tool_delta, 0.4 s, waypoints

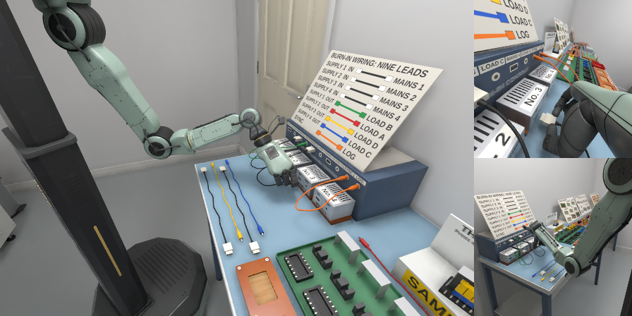R 166 509 645, 34 94 10, 28 0 -96, 7, tips 22 38 129, 24 74 131, 8 54 76, -14 52 68. Base. Camera 547, -2 53 85, 100 4 0

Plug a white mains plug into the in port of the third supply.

R513499506499499500493t503522488i504477486m500499501r500500500 B500500500
